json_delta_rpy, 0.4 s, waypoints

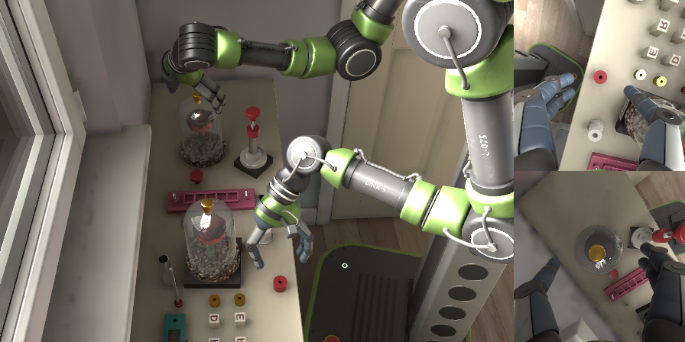R 568 -63 937, -8 -33 -94, -97 23 0, 115, tips 0 -67 145, 12 65 147, -12 65 147. L 291 260 832, -15 27 -95, 88 48 0, 71, tips 0 45 145, 12 -44 147, -12 -44 147. Base. Camera 181 893 1795, 16 -65 -74, -97 -24 -1

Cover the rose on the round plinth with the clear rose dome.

{"right": {"position": {"x": -55.4, "y": -11.7, "z": 54.8}, "rotation": {"roll": -0.3, "pitch": 0.0, "yaw": -0.5}, "grip": 0.92, "thumb": {"thumb_x": 0.0, "thumb_y": -0.5, "thumb_z": 0.0}, "index": {"index_x": 0.0, "index_y": 1.0, "index_z": -0.1}, "middle": {"middle_x": 0.0, "middle_y": 0.2, "middle_z": 0.0}}, "left": {"position": {"x": -0.9, "y": -0.3, "z": 0.4}, "rotation": {"roll": -0.3, "pitch": -0.1, "yaw": -0.8}, "thumb": {"thumb_x": 0.0, "thumb_y": -0.2, "thumb_z": 0.0}, "index": {"index_x": 0.0, "index_y": -0.3, "index_z": 0.0}, "middle": {"middle_x": 0.0, "middle_y": -0.3, "middle_z": 0.0}}, "base": {"forward": 0.2, "left": -0.5, "turn_left": 0.0}}
